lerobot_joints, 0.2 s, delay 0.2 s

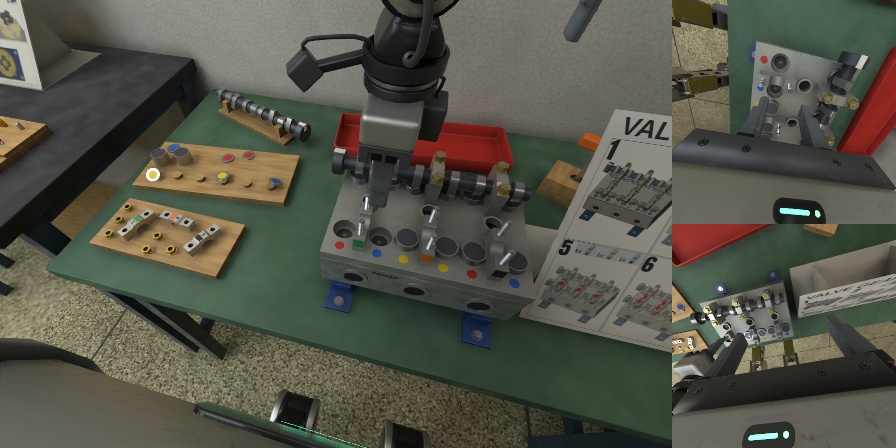R joints 128 33 -108 82 -60 98 -134, 468 -178 350, 0 0 -100, 0 -100 0, 110. L joints 117 19 -109 107 -67 75 -10, 375 29 201, 0 0 -100, 100 0 0, 42. Torso joints 378. Base. Head 14 53. Camera 111 18 462, 58 15 -80, 25 -97 0
{"right_j1.pos": 127.9, "right_j2.pos": 33.2, "right_j3.pos": -108.1, "right_j4.pos": 81.9, "right_j5.pos": -59.7, "right_j6.pos": 98.4, "right_j7.pos": -134.2, "right_grip.pos": 100, "left_j1.pos": 117.4, "left_j2.pos": 18.9, "left_j3.pos": -108.9, "left_j4.pos": 106.5, "left_j5.pos": -67.3, "left_j6.pos": 74.9, "left_j7.pos": -9.9, "left_grip.pos": 38, "t1.pos": 377.6, "forward.pos": 0.0, "left.pos": 0.0, "turn_left.pos": 0.0, "pan.pos": 14.5, "tilt.pos": 53.4}

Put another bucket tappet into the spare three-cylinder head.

{"right_j1.pos": 128.0, "right_j2.pos": 33.2, "right_j3.pos": -108.1, "right_j4.pos": 81.8, "right_j5.pos": -59.7, "right_j6.pos": 98.5, "right_j7.pos": -134.2, "right_grip.pos": 100, "left_j1.pos": 116.8, "left_j2.pos": 34.1, "left_j3.pos": -112.9, "left_j4.pos": 108.9, "left_j5.pos": -71.3, "left_j6.pos": 77.0, "left_j7.pos": -21.9, "left_grip.pos": 38, "t1.pos": 377.5, "forward.pos": -0.1, "left.pos": 0.0, "turn_left.pos": 0.0, "pan.pos": 14.4, "tilt.pos": 53.3}
